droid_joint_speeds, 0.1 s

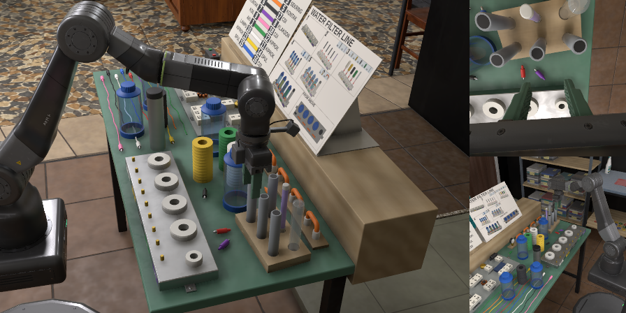R joints 13 41 59 0 80 -18, 618 -199 199, 0 1 -100, 8 -100 -1, 44. Torso joints 395. Base. Camera 330 -1165 957, 21 80 -56, 97 -23 2

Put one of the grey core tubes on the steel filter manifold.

[-0.14, 0.23, -0.32, 0.00, 0.09, 0.14, 0.60, 0.000, 0.000, 0.000, 0.00]
